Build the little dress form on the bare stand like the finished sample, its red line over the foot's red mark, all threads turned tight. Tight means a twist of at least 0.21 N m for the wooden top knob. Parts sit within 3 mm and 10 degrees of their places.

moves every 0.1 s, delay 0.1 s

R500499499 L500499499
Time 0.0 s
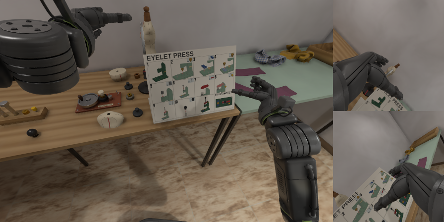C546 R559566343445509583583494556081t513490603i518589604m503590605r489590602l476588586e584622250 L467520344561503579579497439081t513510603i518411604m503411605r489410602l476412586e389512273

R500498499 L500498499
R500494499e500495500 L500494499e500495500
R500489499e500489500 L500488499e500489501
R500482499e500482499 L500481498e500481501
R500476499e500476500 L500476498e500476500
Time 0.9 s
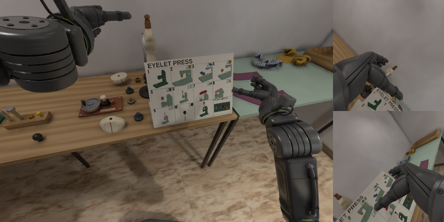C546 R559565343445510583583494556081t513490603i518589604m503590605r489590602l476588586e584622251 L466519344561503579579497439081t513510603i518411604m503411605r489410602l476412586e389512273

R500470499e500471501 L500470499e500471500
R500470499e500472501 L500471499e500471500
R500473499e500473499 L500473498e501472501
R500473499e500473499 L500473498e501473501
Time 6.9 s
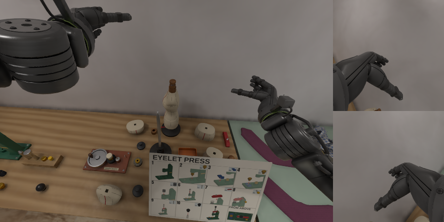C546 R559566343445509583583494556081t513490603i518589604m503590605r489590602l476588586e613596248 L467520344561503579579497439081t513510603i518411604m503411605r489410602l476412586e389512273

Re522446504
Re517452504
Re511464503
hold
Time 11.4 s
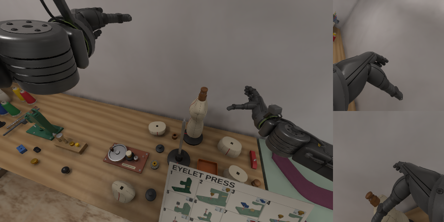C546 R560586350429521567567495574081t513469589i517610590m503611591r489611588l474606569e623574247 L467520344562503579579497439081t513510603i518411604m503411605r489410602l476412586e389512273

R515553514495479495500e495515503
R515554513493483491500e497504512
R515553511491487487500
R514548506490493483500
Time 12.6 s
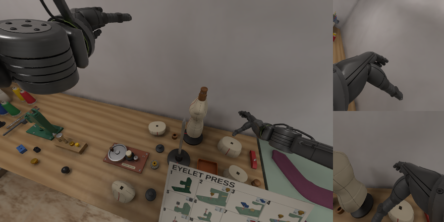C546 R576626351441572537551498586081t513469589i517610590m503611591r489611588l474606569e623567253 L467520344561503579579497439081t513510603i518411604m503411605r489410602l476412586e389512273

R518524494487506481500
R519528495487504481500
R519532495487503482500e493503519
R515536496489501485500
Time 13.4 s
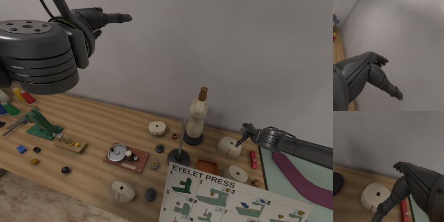C546 R587647348471594520557500582081t513469589i517610590m503611591r489611588l474606569e620569262 L467520344561503579579497439081t513510603i518411604m503411605r489410602l476412586e389512273

hold
hold
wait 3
R499498498
hold
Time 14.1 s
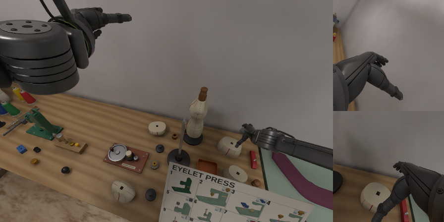C546 R587647348472594519557500582081t513469589i517610590m503611591r489611588l474606569e619570262 L467520344561503579579497439081t513510603i518411604m503411605r489410602l476412586e389512273

hold
hold
hold
R498513500
R496528501
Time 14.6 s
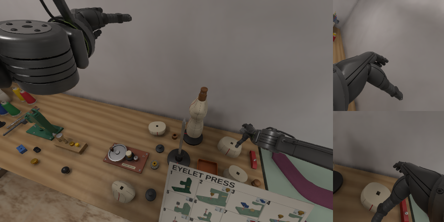C546 R587647348472594519557500582081t513469589i517610590m503611591r489611588l474606569e620570262 L467520344561503579579497439081t513510603i518411604m503411605r489410602l476412586e389512273

R494540502
R493544503
R494540502e486522514
R495533501e487518513
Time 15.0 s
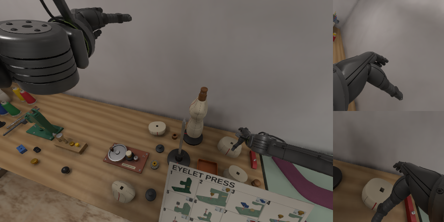C546 R586658349472594519557500582081t513469589i517610590m503611591r489611588l474606569e616576266 L467520344561503579579497439081t513510603i518411604m503411605r489410602l476412586e389512273

R496524500
R497518500
R498511500
hold
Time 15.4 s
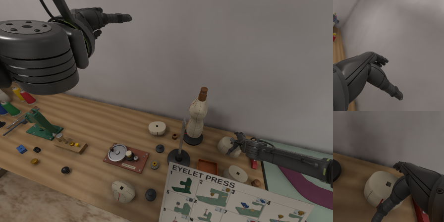C546 R584668349472594519557500582081t513469589i517610590m503611591r489611588l474606569e613581269 L467520344561503579579497439081t513510603i518411604m503411605r489410602l476412586e389512273

hold
hold
hold
Rt500505504i500494504m500495504r500495504l501496505
hold
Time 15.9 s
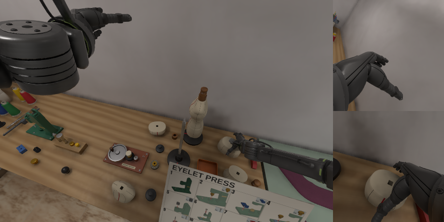C546 R584669349472594519557500582081t513469589i517610590m503611591r489611588l474606569e612582269 L467520344561503579579497439081t513510603i518411604m503411605r489410602l476412586e389512273

Rt500504504i500495504m500495504r500495504l501496505
Ri500496503m500495504r500495504l501496504
Rt500501501i500496503m500495504r500495504l501496504
Rt500501501i500496503m500495503r500495504l501496504
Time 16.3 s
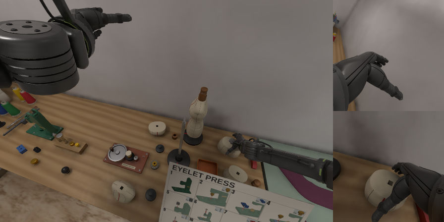C546 R584669349472594519557500582081t513474594i517603595m503604596r489604593l476600576e612582269 L467520344561503579579497439081t513510603i518411604m503411605r489410602l476412586e389512273

Rt500503502i500496503m500495504r500495504l501496503
Rt500503502i500496503m500495503r500494503l500496504
Rt500504503i500496503m500495503r500494503l500496504
Rt500504503i500495503m500495503r500494503l500495504
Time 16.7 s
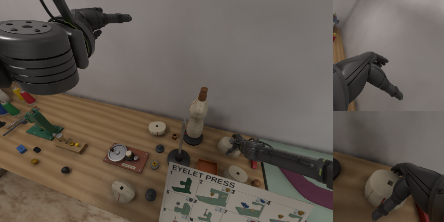C546 R584669349472594519557500582081t513477596i517598599m503598601r489597598l476595580e612582269 L467520344561503579579497439081t513510603i518411604m503411605r489410602l476412586e389512273

Rt500504503i500494503m500495503
Rt500505502i501494503m500495502r500496502l500495503
Rt500504502i501496503m500495502r500496502l500495503
Rt500505502i500497502m500495501
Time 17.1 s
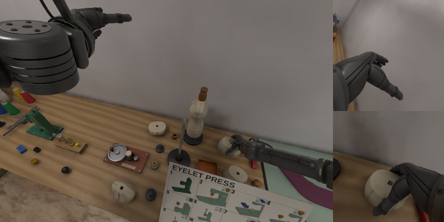C546 R584669349472594519557500582081t513483599i518592603m503592604r490592601l477589585e612582269 L467520344561503579579497439081t513510603i518411604m503411605r489410602l476412586e389512273

Rt500504502i500496502m500496501r500497501
Rt500505503i500495502m500496501r500494500
Ri500499500m500494500
Rt500504502i500501500r500495500l500504498
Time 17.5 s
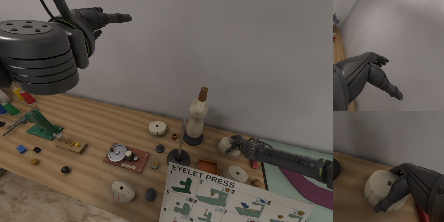C546 R584669349472594519557500582081t513488603i518587605m503585605r490585602l477586586e612582269 L467520344561503579579497439081t513510603i518411604m503411605r489410602l476412586e389512273

Rt500505502m500495500r500494500
Rt500509502i500496501m500499500r500497500l500502499
Rt500523504i499487503m500494501r500496501l500498501
Rt500537503i499480504m500490501r500494501l500497502
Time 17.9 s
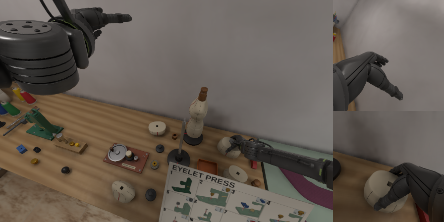C546 R584669349472594519557500582081t513491604i518586605m503584605r489583602l477590584e612582269 L467520344561503579579497439081t513510603i518411604m503411605r489410602l476412586e389512273

Rt500538501i499482503m500487501r500492501
Rt500540500i499479501m501483499
Ri499478501
Rt499540500r501492501l500498501
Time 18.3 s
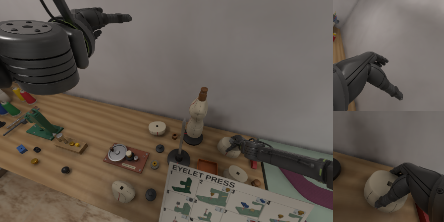C546 R584669349472594520557500582077t514494604i517583606m503584605r489583602l477587586e612582269 L467520344561503579579497439081t513510603i518411604m503411605r489410602l476412586e389512273

Ri500480501
Rl499500500
hold
Rl500502499
R500498499
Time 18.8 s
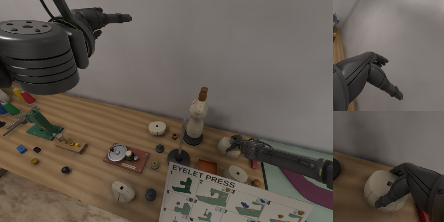C546 R584669349472594520557500582077t513494604i518582606m504584605r489583602l476586587e612582269 L467520344561503579579497439081t513510603i518411604m503411605r489410602l476412586e389512273

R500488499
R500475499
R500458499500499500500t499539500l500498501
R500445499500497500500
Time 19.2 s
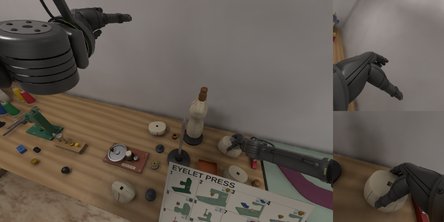C546 R584665349472594519557500582077t513494604i518582606m504584605r489583602l476587586e613580268 L467520344561503579579497439081t513510603i518411604m503411605r489410602l476412586e389512273

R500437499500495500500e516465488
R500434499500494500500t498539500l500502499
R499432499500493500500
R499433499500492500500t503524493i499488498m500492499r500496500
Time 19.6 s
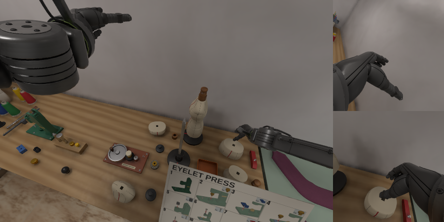C546 R584644349471594518553500585033t511523606i518566607m504570605r490577603l476587586e619570264 L467520344561503579579497439081t513510603i518411604m503411605r489410602l476412586e389512273

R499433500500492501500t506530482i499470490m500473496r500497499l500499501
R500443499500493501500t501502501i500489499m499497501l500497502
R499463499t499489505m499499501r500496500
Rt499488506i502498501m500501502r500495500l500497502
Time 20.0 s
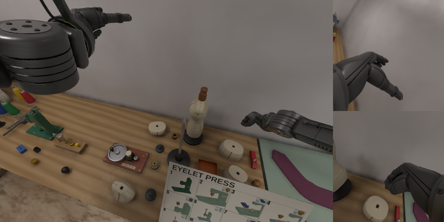C546 R584624349470594516546500589000t514541601i516550605m504556604r490573602l476586587e622561258 L467520344562503579579497439081t513510603i518411604m503411605r489410602l476412586e389512273

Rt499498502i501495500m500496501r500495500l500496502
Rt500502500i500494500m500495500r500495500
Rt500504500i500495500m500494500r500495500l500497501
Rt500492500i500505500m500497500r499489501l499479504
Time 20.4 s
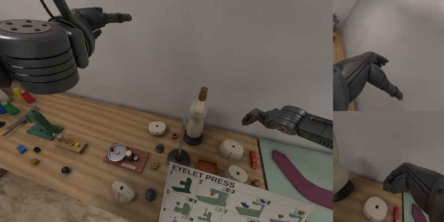C546 R584622349469594515545500590003t513535605i518546606m503555605r490567602l476582589e623560257 L467520344561503579579497439081t513510603i518411604m503411605r489410602l476412586e389512273

Rt500486500i500510500m500504500r500492500l501481503
Rt500482500i500515500m500511500r500501500l501491501
Rt500484500i500519500m500515500r500510499l501505499
Rt500481500i500516500m500517500r500511500l500510500
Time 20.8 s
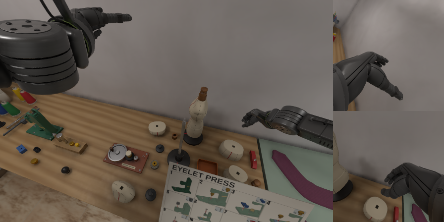C546 R584622349469594515545500590025t513520605i518557606m503559606r490561603l477565592e623560257 L467520344561503579579497439081t513510603i518411604m503411605r489410602l476412586e389512273

Rt500480500i500520500m500518500r500514500l500512498
Rt500480499i500519499m500515500r500516500l500512496
Rt500485498i500519497m500515499r500517499l500514493
Rt500484495i500517494m500515497r500518496l499516491
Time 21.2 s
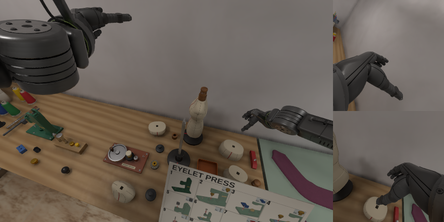C546 R584622349469594515545500590071t513497605i518582606m503580606r489580603l477578590e623560257 L467520344561503579579497439081t513510603i518411604m503411605r489410602l476412586e389512273

Rt500483493i500514494m500519493r500517494l499517489
Rt501482490i500517489m500521488r500519489l498515488
Rt499484488i500515489m500514490r500517489l498514487
Rt500490492e499495504
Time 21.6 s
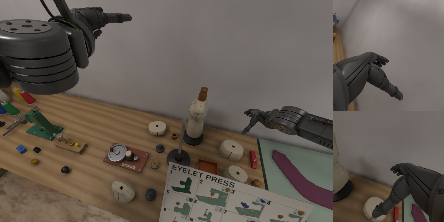C546 R584622349469594515545500590081t513474594i518604594m503605595r489605592l476599577e623560257 L467520344561503579579497439081t513510603i518411604m503411605r489410602l476412586e389512273

Ri500506496m500505496r500506495e499488506
R499499499t500498497r500502498l499503496e499483508
Rt500499498m500503498e497479509 Le500501501
Re496477509
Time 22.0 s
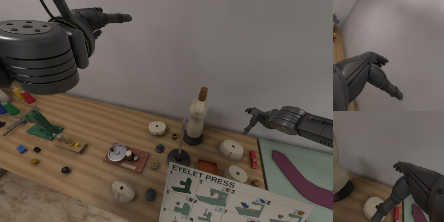C546 R584622349469594515545500590081t513469589i518610590m503610591r489611588l475604571e622557258 L467520344561503579579497439081t513510603i518411604m503411605r489410602l476412586e389512273

Re495476511
Re494475511
Re493474512
hold
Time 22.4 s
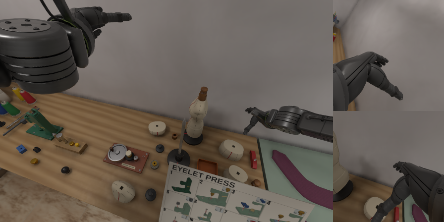C546 R584622349469594516545500590081t513469589i518610590m503611591r489611588l475604571e621549261 L467520344561503579579497439081t513510603i518411604m503411605r489410602l476412586e389512273

hold
hold
hold
hold
R500516496501501497500
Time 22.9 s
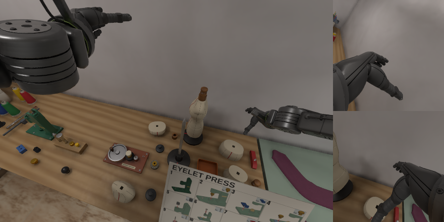C546 R584622349469594515545500590081t513469589i518610590m503611591r489611588l475604571e620545263 L467520344561503579579497439081t513510603i518411604m503411605r489410602l476412586e389512273

R499533494501503495500e500525506
R499550492502505493500e499539509 Le500501501
R500559491503506492500e496548509
R501564491503506491500e493549511
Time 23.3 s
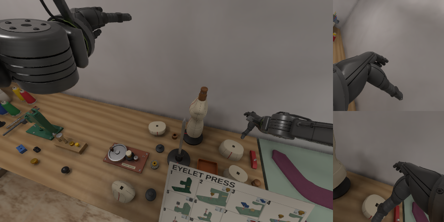C546 R584632348475595517547496588081t513469589i518610590m503611591r489611588l475604571e620555266 L467520344561503579579497439081t513510603i518411604m503411605r489410602l476412586e389512273

R501566491503506490500e487545518
R499564492503506491500
R499560493502505493500
R498551495
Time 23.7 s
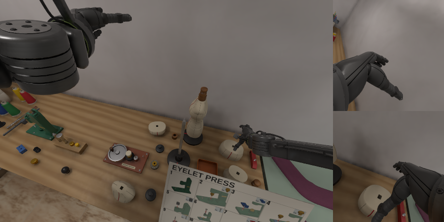C546 R585652346485597521552490585081t513469589i518610590m503611591r489611588l475604571e617566270 L466520344561503579579497439081t513510603i518411604m503411605r489410602l476412586e388512273

R499542496
R499531497
R500523497501500499500e491513507
R500513498
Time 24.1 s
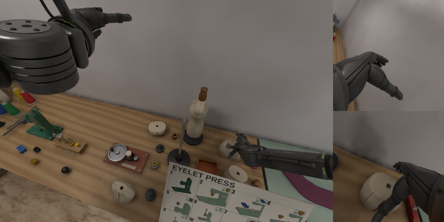C546 R585667345489597522554487583081t513469589i518610590m503611591r489611588l475604571e612576273 L467520344561503579579497439081t513510603i518411604m503411605r489410602l476412586e389512273

hold
hold
hold
hold
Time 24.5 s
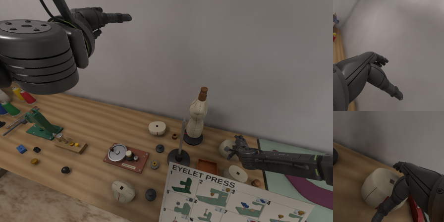C546 R585671345490597523554486583081t513469589i518610590m503611591r489611588l475604571e611578275 L467520344561503579579497439081t513510603i518411604m503411605r489410602l476412586e389512273

Rt500504505i500493505m500495504r500495504l502495505
hold
Rt500504504i500493505m500495504r500495504l501495505
Ri500494504m500496504r500495504l500495504
Rt500502501i500495503m500496503r500496504l500495504
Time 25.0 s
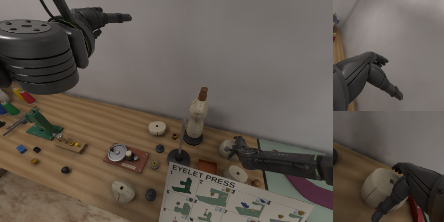C546 R585671345490597523554486583081t513473593i518603595m503605595r489606592l477596579e611578275 L467520344561503579579497439081t513510603i518411604m503411605r489410602l476412586e389512273

Rt500502501i500495503m500495503r500495504l500493505
Rt500503502i500496503m500495504r500495504l500492505
Rt500503502m500495503r500494504
Rt500503502i500496502m500495503r500494504l499495503
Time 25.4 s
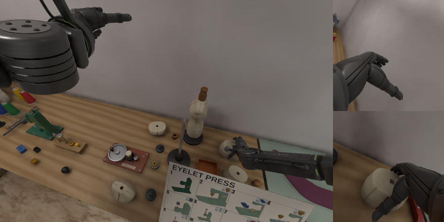C546 R585671345490597523554486583081t513476595i518597599m503600600r490600597l477585587e611578275 L467520344561503579579497439081t513510603i518411604m503411605r489410602l476412586e389512273

Rt500504502i500495503m500495503r500493503l499500500
Rt500504503m500496503r500493503
Rt500504503i500496503m500496503r500494502
Rt500504502i500495502m500495502
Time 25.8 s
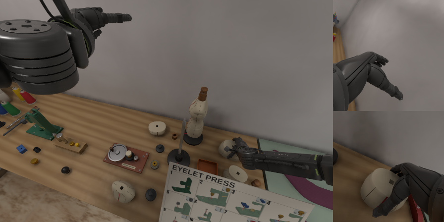C546 R585671345490597523554486583081t513481599i518593602m503594603r490591601l477582589e611578275 L467520344561503579579497439081t513510603i518411604m503411605r489410602l476412586e389512273

Rt500504502i500494503m500494502r500496501
Rt500505503m500494501r500494500
hold
Rt500505503i500503499m500495500r500495500
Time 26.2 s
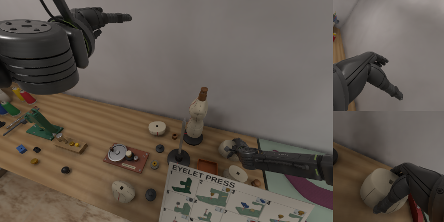C546 R585671345490597523554486583081t513486602i518587605m503587605r490584602l477582589e611578275 L467520344561503579579497439081t513510603i518411604m503411605r489410602l476412586e389512273

Rt500502501m500495500r500495500
Rm500495500r500495500
Rt500502501i500499500m500499500r500499500l500499500
Rt500518504i500492502m500497500
Rt501533505i499485504m500493501r500499501
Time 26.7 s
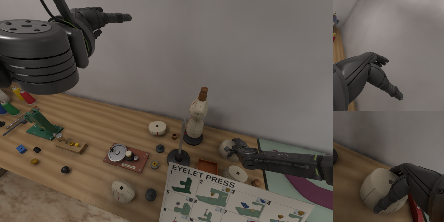C546 R585671345490597523554486583081t513486602i518590604m503583605r490582602l477582589e611578275 L467520344561503579579497439081t513510603i518411604m503411605r489410602l476412586e389512273

Rt501543502i499481503m500488500r500494501l499502499
Rt499540502i499480504m500486500
Rt497537501i500478504r501492501l500501500
Ri500481503m501486500
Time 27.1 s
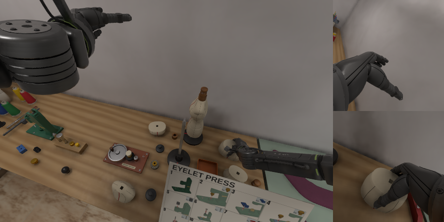C546 R585670345490597523554486583081t515492604i517586605m503584605r489583602l477580590e611577275 L467520344561503579579497439081t513510603i518411604m503411605r489410602l476412586e389512274

Rt497538501m501487500
hold
hold
R500496499
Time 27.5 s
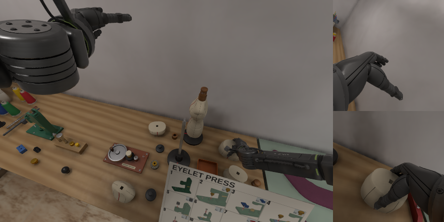C546 R585670345489597523554486583080t513492604i518585605m503584605r489583602l477581589e611577275 L467520344561503579579497439081t513510603i518411604m503411605r489410602l476412586e389512274

R500490499
R500482499
R499476499
R499473499
